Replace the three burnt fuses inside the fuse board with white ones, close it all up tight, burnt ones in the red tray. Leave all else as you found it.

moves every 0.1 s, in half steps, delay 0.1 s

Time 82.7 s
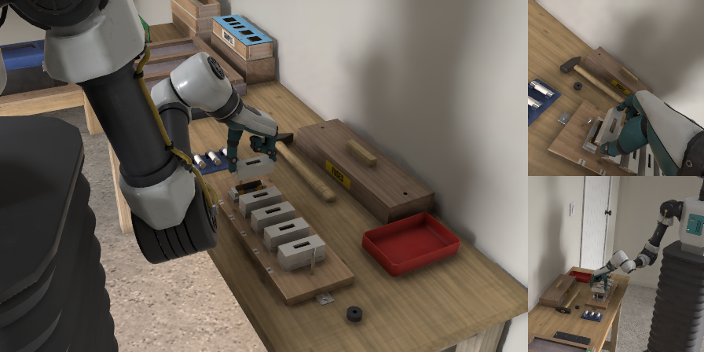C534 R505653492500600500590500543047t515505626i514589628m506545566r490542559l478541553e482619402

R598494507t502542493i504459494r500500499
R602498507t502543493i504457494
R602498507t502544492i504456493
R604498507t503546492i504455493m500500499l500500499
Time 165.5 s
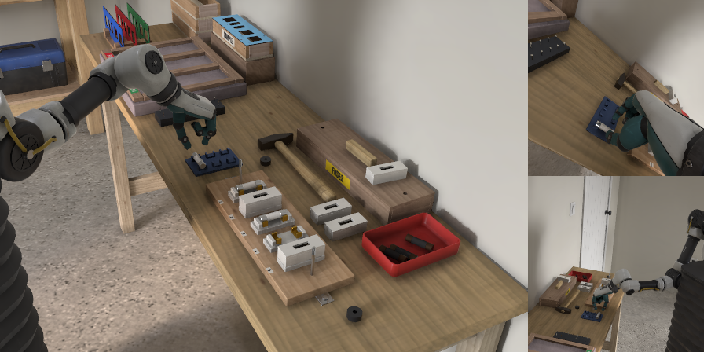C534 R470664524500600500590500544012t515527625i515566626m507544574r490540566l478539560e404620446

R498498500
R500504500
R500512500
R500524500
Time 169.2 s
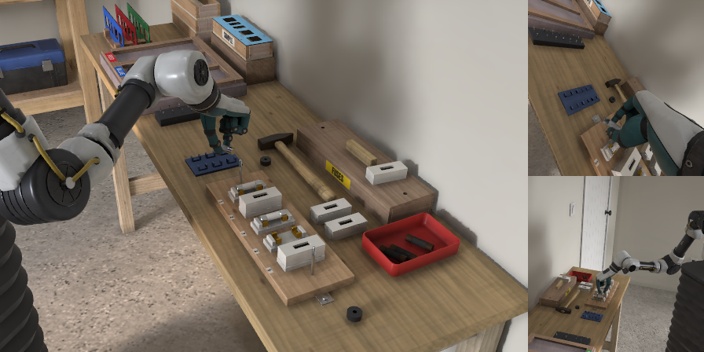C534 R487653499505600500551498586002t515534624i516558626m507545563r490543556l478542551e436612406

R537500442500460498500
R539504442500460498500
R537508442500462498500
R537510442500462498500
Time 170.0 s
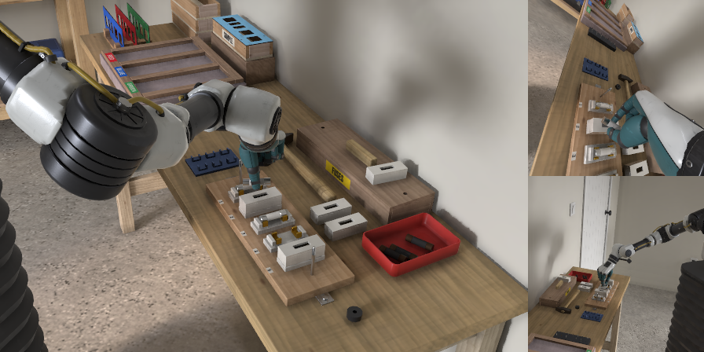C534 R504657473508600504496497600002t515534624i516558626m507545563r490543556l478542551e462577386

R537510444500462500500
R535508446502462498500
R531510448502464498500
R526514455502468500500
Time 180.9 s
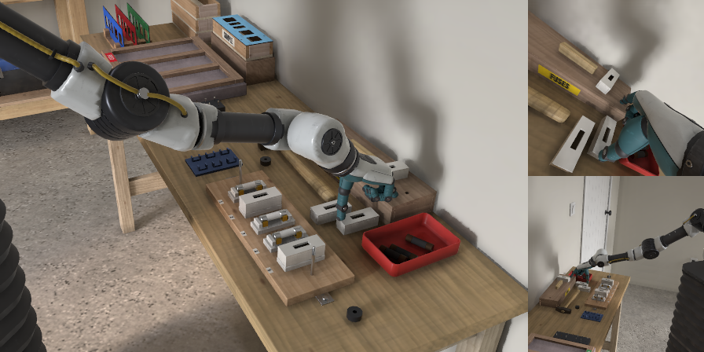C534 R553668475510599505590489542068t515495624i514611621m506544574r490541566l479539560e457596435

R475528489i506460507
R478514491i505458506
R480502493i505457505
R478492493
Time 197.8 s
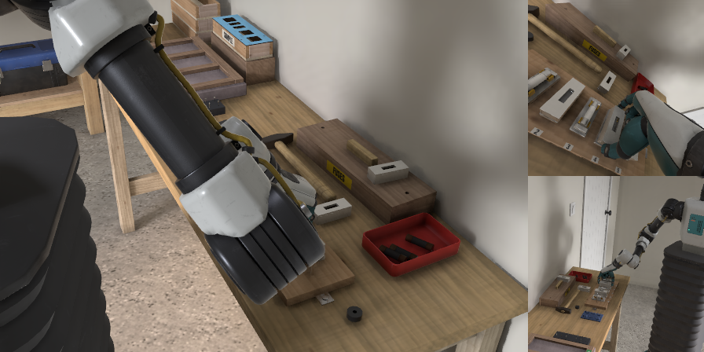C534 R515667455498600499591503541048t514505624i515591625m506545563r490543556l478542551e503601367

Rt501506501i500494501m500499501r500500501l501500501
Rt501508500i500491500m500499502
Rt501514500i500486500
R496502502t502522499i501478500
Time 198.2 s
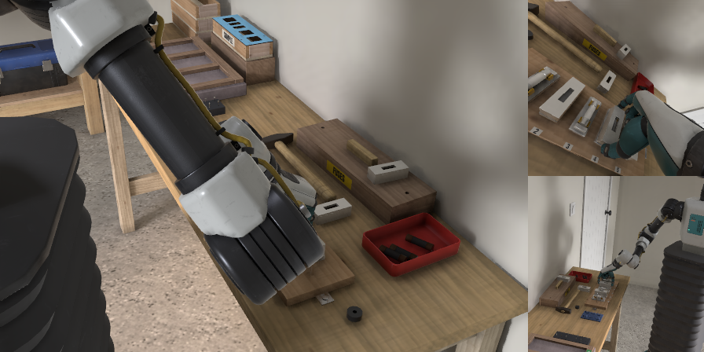C534 R515667455498600499591503541048t515505624i515591625m506544564r490543557l479542552e503601367

R496504502498502500500t502523498i501477499m500500499
R498504502t502519499i501481500r500500499
R498506502t502517499i501483500l500500499
Rt503515500i501486501m500501499
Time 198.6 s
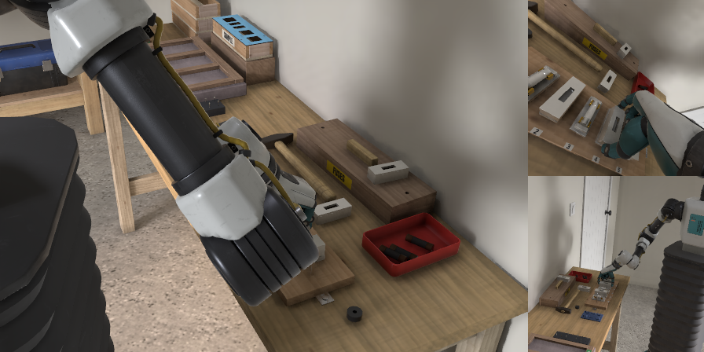C534 R515668456498600498591503540047t514505624i515590625m506545564r490543557l478542551e501602367

Rt503513500i501488500
Rt503511500i501489500
Rt502512500
Rt501508500i500493501
Rt500502500i500498500
Rt500499500i500502500
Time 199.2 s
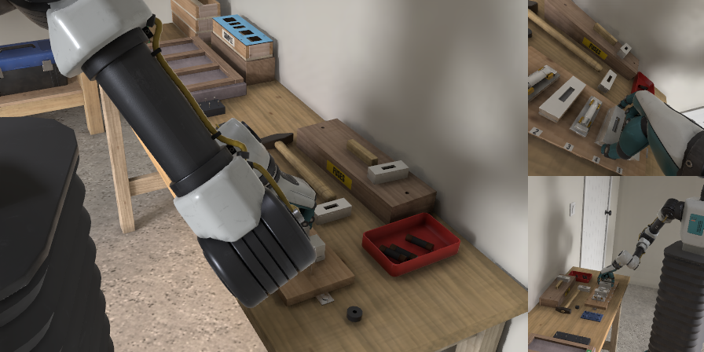C534 R515668456498600498591503540049t514504624i515591625m506545563r490543556l478542551e501603367

Rt500497500i500503500
Rt500493500i500506500m500500501r500500501l500500501
Rt501490500i500507500m500499505r500499502l500499504
Rt501494500i500504500m500498507r500498506l500499503
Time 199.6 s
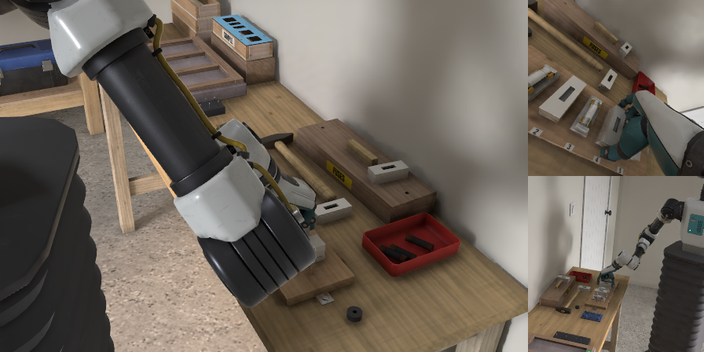C534 R515669456498600498592503540060t514496624i515598625m506545565r490542557l478541552e501603367

Rm500498508r500499504l501498505
R498494500m500500505l500500503
R498484500m500500504r500500502l500500503
R500472504l500500502
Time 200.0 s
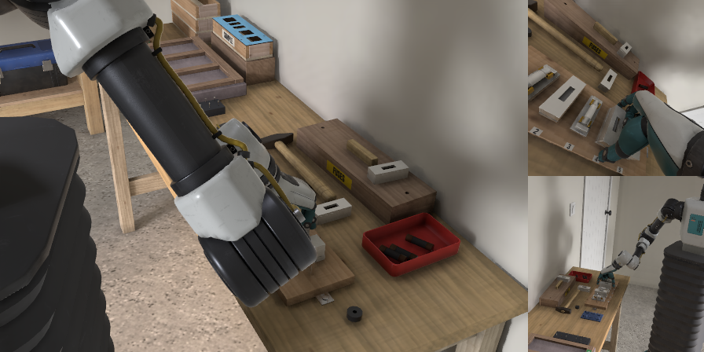C534 R515667455498600498592503540062t515494624i515599625m506543573r490541562l478540557e502602367

R505460510500498500500r500500502
R513454519r500500502
R528462537500498498500l501500501
R545478556r500500502
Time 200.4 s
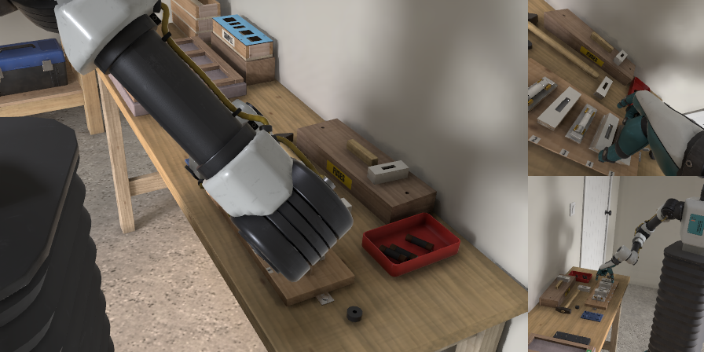C534 R519659459498600498591502541062t515494624i515599625m506543574r490541564l478540559e512594372

R558492571502500498500r500499501l500499501
R562502577504498498500r500499501
R560512573
R551518563502498498500
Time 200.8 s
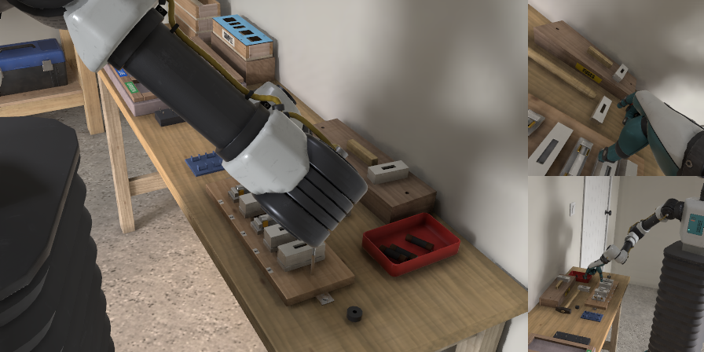C534 R532660474499600499591501542062t515494624i515599625m506543574r490540566l478539560e514596384

R534522544
R519518525
R507510510
R500500502
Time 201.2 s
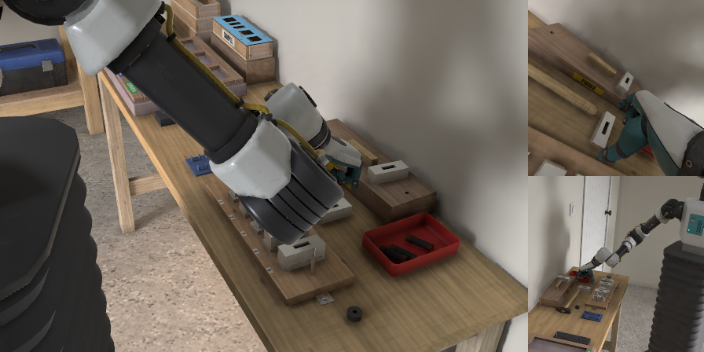C534 R538664481499600500590501543062t515494624i515599625m506543574r490540566l478539560e510601390

hold
hold
hold
R498504500
R498512500500500498500
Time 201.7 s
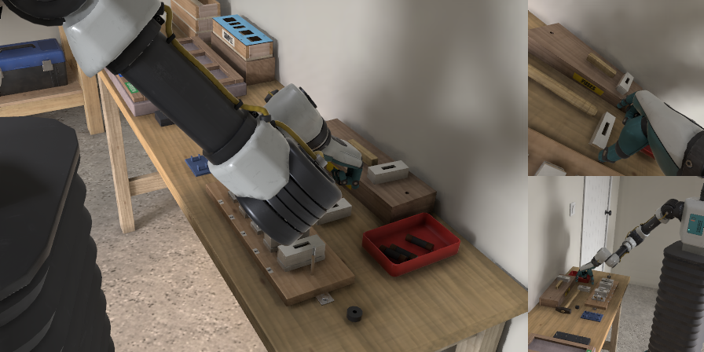C534 R538664481500600500590500543062t515494624i515599625m506543574r490540566l478539560e509601390

R498524500
R498530500
R498534498
R498530500
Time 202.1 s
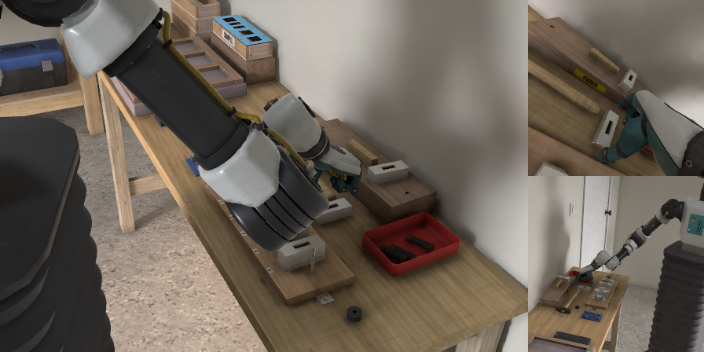C534 R538670480500600500590500543062t515494624i515599625m506543574r490540566l478539560e505606391

R498522500
R496514498500498500500
hold
Rt502502501
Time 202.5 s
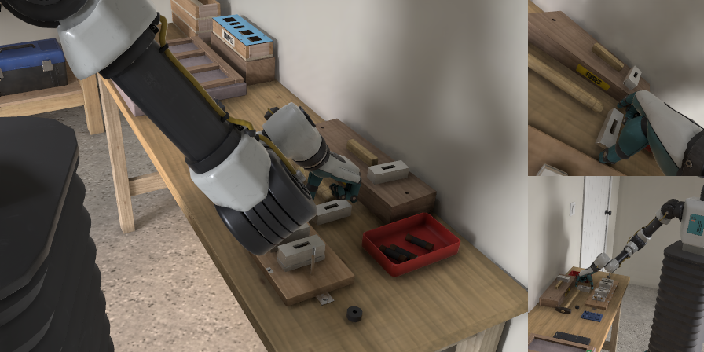C534 R538673481499600500590501544063t513493624i515599625m506543574r490540566l478539560e504606392

hold
Rt503502501
Rt502507500i500494500
Rt501511500
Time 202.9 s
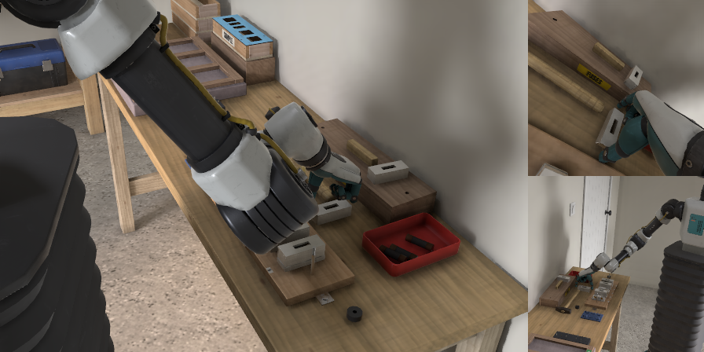C534 R538673481498600500590502544062t514494624i515599625m506543574r490540566l478539560e504606392

Rt501506500i500495500
Rt501508501i500495500
Rt501508501i500496500
hold
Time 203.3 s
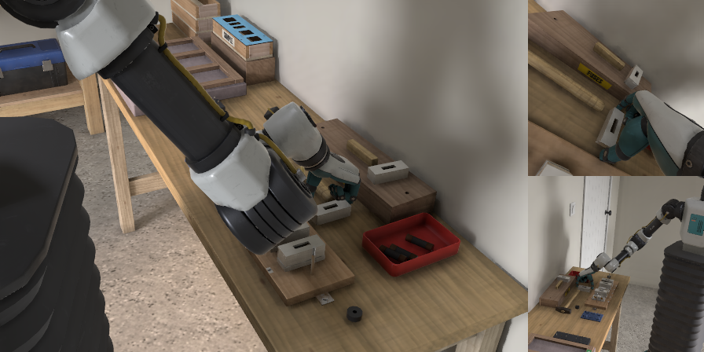C534 R537673481498600500590502544056t513496624i515591625m506543574r490540566l478539560e504606392

Rt502508501
R500512496502502494500
hold
Rt502507501i500496500
Rt502519502i501484500m500500498r500500498l501501498
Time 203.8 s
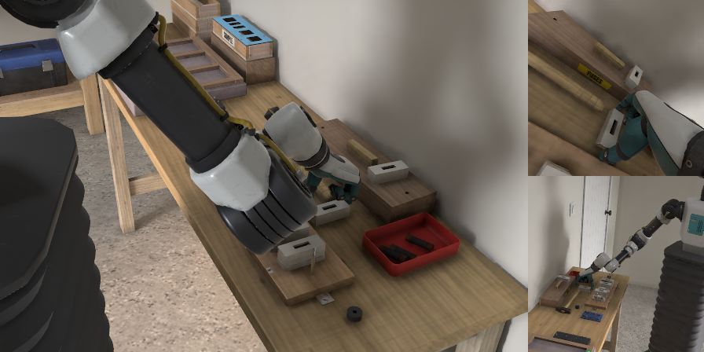C534 R537673481498600500590502544056t513495624i515589625m506543574r490540566l478539560e504606392

Rt503534500i502471497m500500497r500500497
Rt503540498i503469495m500500497l501500497
Rt502510501i500509500m500500502r500500502l500500501
R502510498t503512501i500512500r500500502
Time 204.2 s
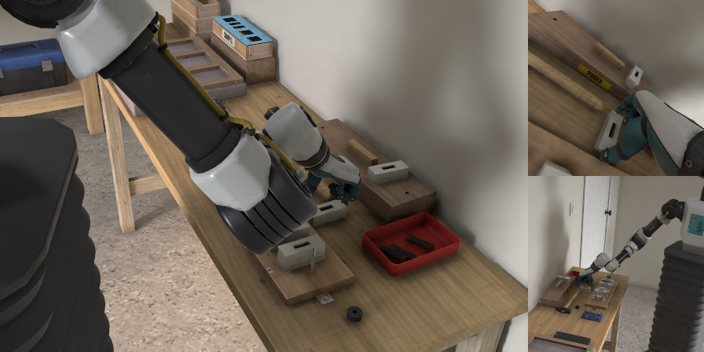C534 R537673481498600500590502544052t513496624i516582626m506543572r491540564l479539557e504606392

R502500498t503514501i499512499l500500502
R502486498t503510501i500502499
R494460498t501517501i501479499m500500498r499500499l500500499
R484436493t501527498i503460495m500500497r500500497l500500497
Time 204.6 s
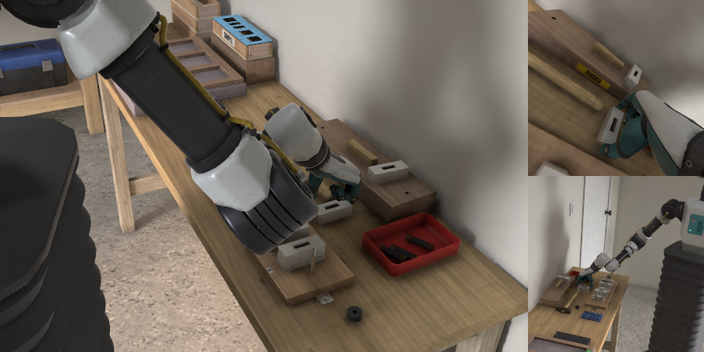C534 R538671480499600500590501543048t516505624i515592625m506543574r490540565l479539559e506605390

R461434482504500498500t500527499i502466497m500500497r500500497
R440446471506500498500t500521500i502477499m500500497r500500497l501501497
R420466460506498500500t500516500i501483499m500500497r500500497
R408484455506498500500m500500497l501501498
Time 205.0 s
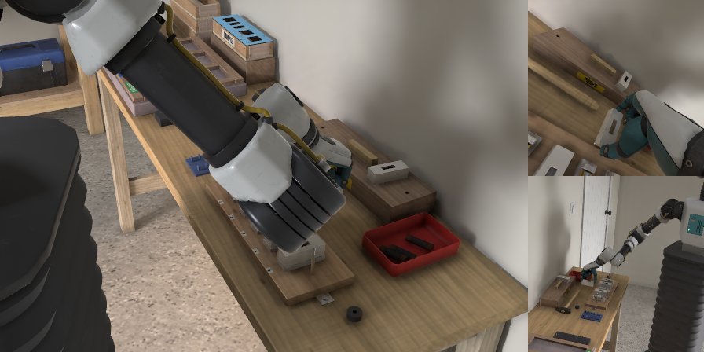C534 R529659476502600503590497543049t515502625i516587626m506543570r490540562l479540555e509600382

R410498457508500500500t501523500i501479498m500500497r500500497l500500498
R422506464506500500500m500500497l500500498
R445510475504500500500t501520500i501481499m500500497r500501497l500500498
R469510490t501519500i501482499m500500497l500501498
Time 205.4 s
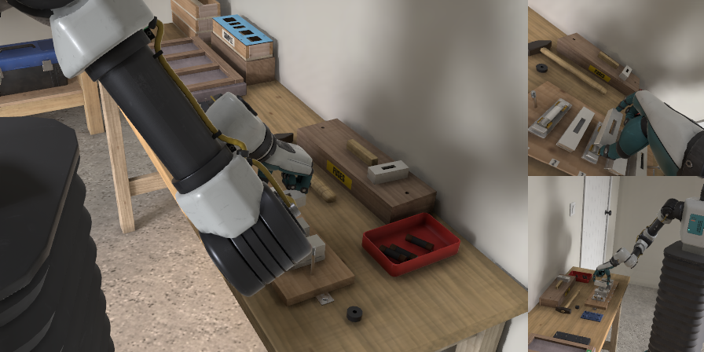C534 R511660467502600509590494543049t515502625i515587626m506544566r490540558l479540553e495608372

R486508497m500501498
Rt501521500m500501498r499501499
Rm500501499
hold
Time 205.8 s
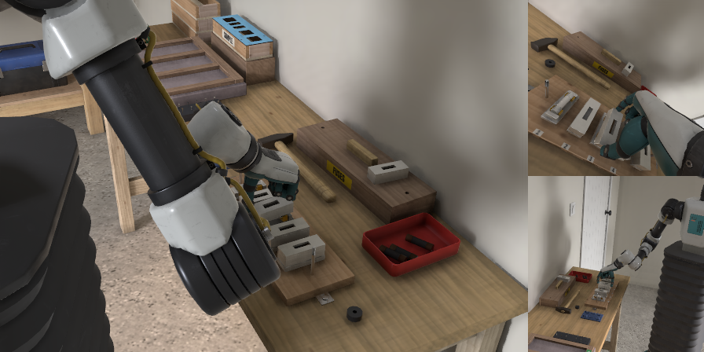C534 R509661467502600509590494543049t515502625i515587626m506545563r490541556l478541551e493610371

Ri501481499r500502499
R498500500502500500500
R500502500504500500500
R502502500504500502500t501522500i502480499
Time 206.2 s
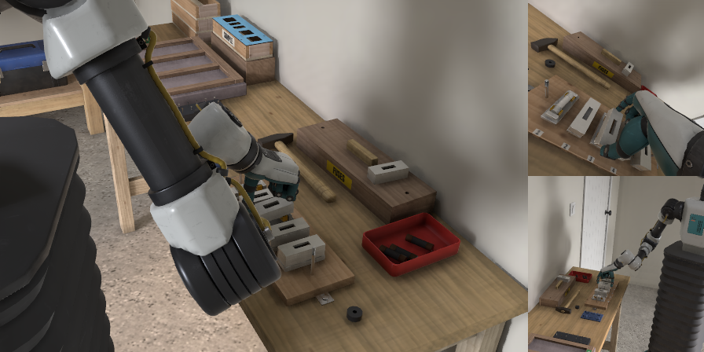C534 R509661466502599510590494543049t515502625i515587626m506545563r490543556l478541551e493609370

R502502500504500502500t501523500i502479499
R500506500i502479498
R498510502t501526499i501475497
R498506506t501529498i502471496
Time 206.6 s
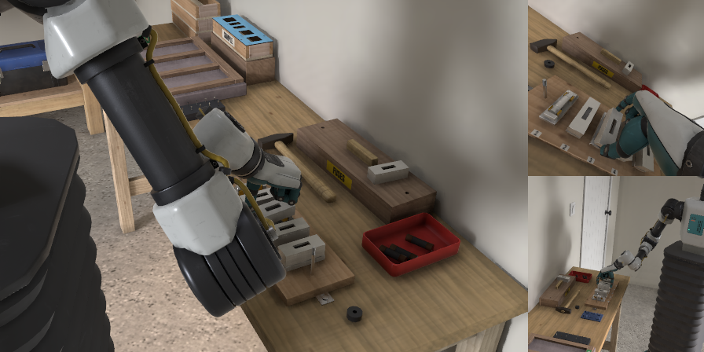C534 R510663466501599512590494543049t514502625i515587626m506545563r490543556l478541551e493609369

R501502510
R501504512492500500500t502526499i502474497
R501506510484500499500t503524500i502477498
R501508510482500499500t503521500i502481499
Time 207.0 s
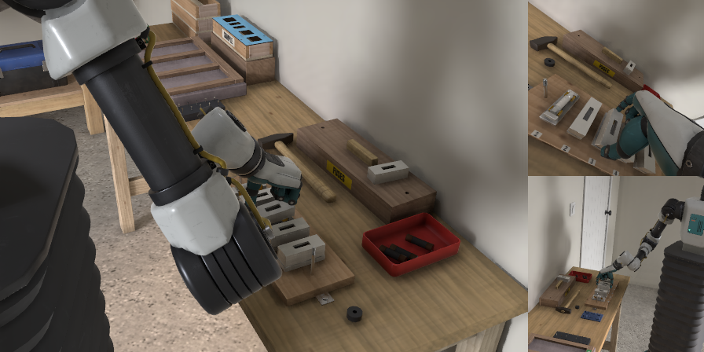C534 R510664467501600507590497543049t514501625i515586625m506545563r490543556l478541551e493610373

R498512508482500499500t502518500i501485499
Rt502517501i501486500
Rt502515501i501488500
Rt502513501i501491500
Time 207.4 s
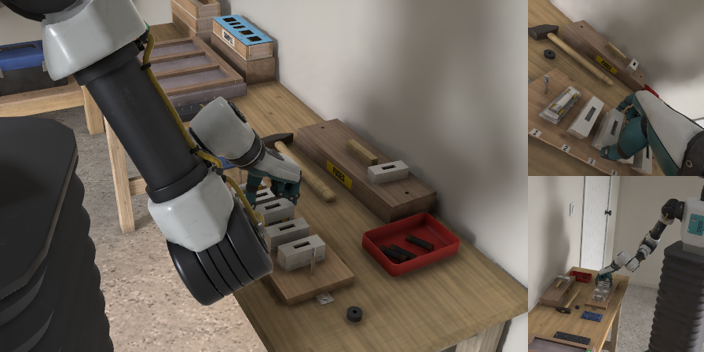C534 R510664468501600499590500544050t514500624i515586625m506545563r490543556l478541551e491612377

Rt502513501
Rt502517501i501489500
R498502500t502516501
R498496498t502513501i501490500
R498486500t502515501i501489500
R498478500t501519500i501485499
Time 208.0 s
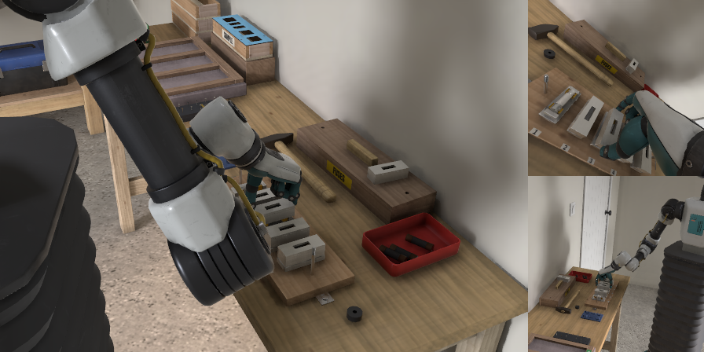C534 R510663468501600499590500544050t515501625i515587626m506545563r490543556l478541551e492612377

R498476500t501521500i501482499
R498482500t501523500i502480499
Rt500520500i501480499
R496494502t500518500i501481499
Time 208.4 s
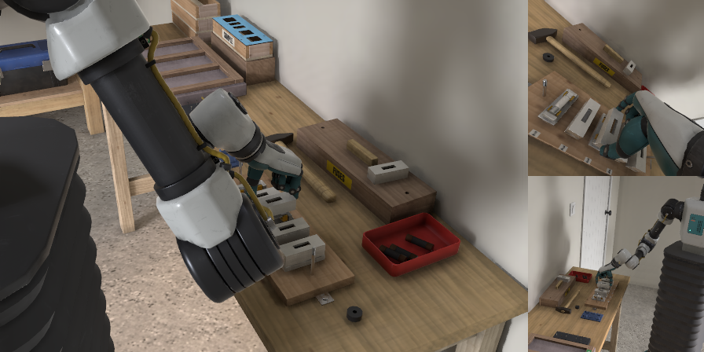C534 R510660468501600499590500544049t515502625i515587626m506545563r490543556l478541551e494611377

Rt501520500
hold
R498498500
R498500498502502500500
R498502496508502500500
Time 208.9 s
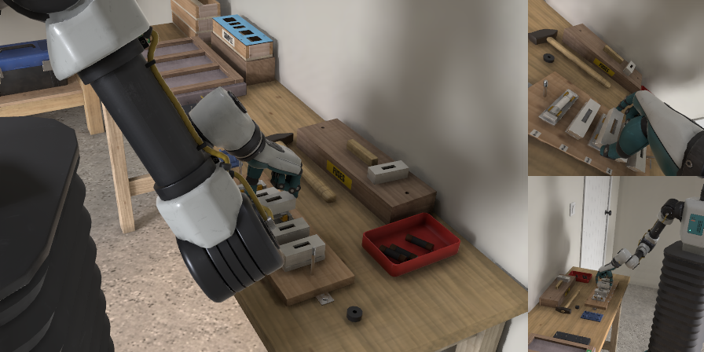C534 R510660468501600499590500543049t515502625i515587626m506545563r490543556l478541551e494611376

R496506494514502501500
R496510492518502501500
R496508492514500499500
R496506496510500499500
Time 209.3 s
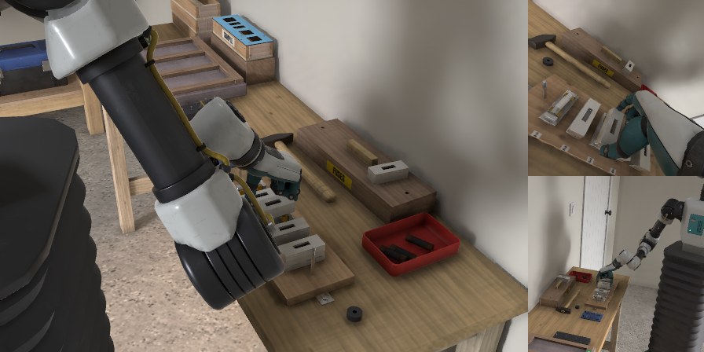C534 R510662467500600509591496542049t515502625i515587626m506545563r490543556l478541551e493609371

R498506500
R498510502
R500506506
R503502510
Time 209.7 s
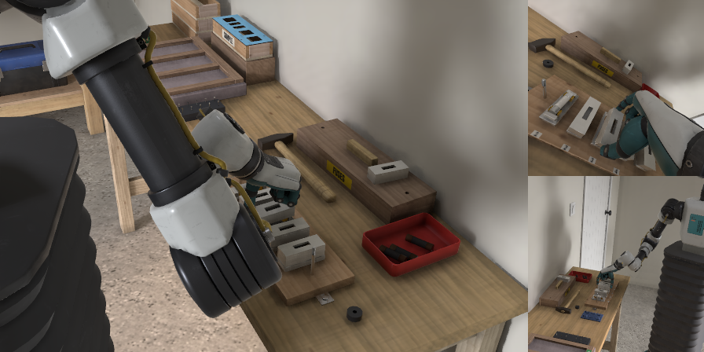C534 R510664467501599512591494542049t515502625i515587626m506545563r490543556l478541551e492610370

R501502510492500500500
R499504510484500499500
R498506508482500499500
R498506506484500501500
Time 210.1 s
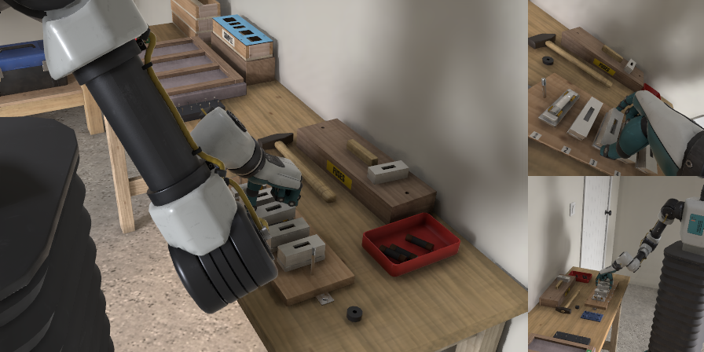C534 R510665468501600505591497542049t515502625i515587626m506545563r490543556l478541551e491612375

R498502502490500501500
hold
hold
hold
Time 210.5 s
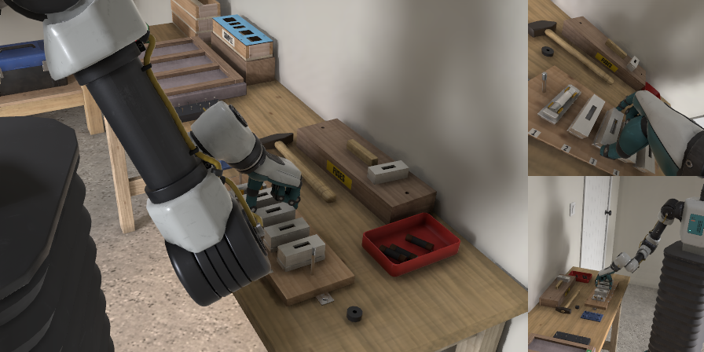C534 R510666468500600499591500542049t515502625i515587626m506545563r490543556l478541551e490613377

R498500502
R498504502
R498506502
R498508500
